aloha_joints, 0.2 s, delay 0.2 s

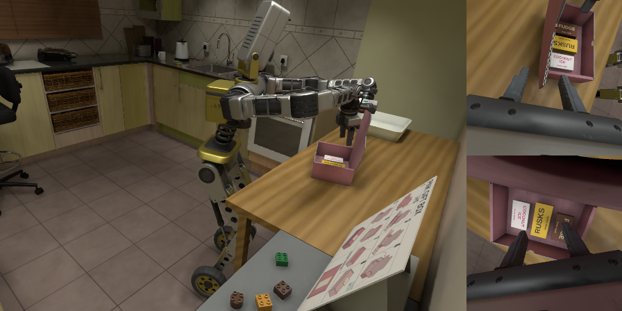R joints 106 25 -97 87 103 -78 39, 498 -49 168, 13 19 -97, 39 -91 -13, 56. L joints 87 33 -72 56 119 -90 -69, 564 149 182, -8 -66 -74, -100 9 2, 50. Torso joints 391. Base. Camera 352 -1273 611, -24 87 -44, 95 29 7
[1.524, 0.579, -1.249, 0.971, 2.072, -1.574, -1.204, 0.45, 1.856, 0.442, -1.685, 1.525, 1.806, -1.365, 0.681, 0.51, 0.391, 0.000, 0.000, 0.000]

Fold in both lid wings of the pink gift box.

[1.525, 0.584, -1.249, 0.981, 2.070, -1.567, -1.197, 0.45, 1.781, 0.714, -1.570, 1.602, 1.874, -1.270, 0.039, 0.47, 0.390, 0.000, 0.000, 0.000]
